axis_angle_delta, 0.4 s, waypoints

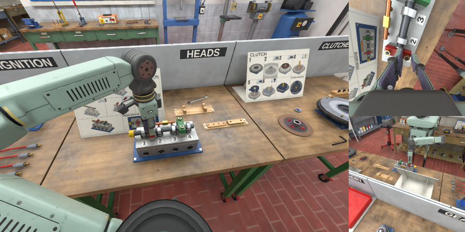R 580 18 157, 0 0 -100, -96 -26 0, 21. Base. Head -10 44. Camera 237 -14 544, 71 -12 -69, -17 -98 0

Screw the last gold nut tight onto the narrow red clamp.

position: 0.0 0.0 0.0; rotation: 0.00 -0.01 -1.00 3.2; gripper: 0.0
base: 0.0 0.0 0.0
head: 0.1 -0.1
